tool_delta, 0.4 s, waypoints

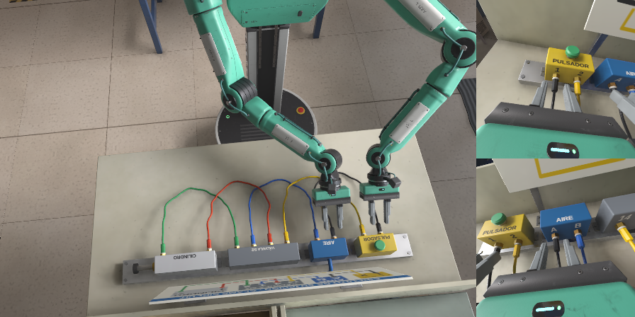R 252 1244 339, 8 57 -82, -100 0 -10, 33. L 401 1245 355, 5 57 -82, -100 0 -7, 33. Base. Camera 1326, -4 91 42, 100 4 0

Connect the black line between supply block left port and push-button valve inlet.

R529500432500500500500 L530501432500500500500 B500500500
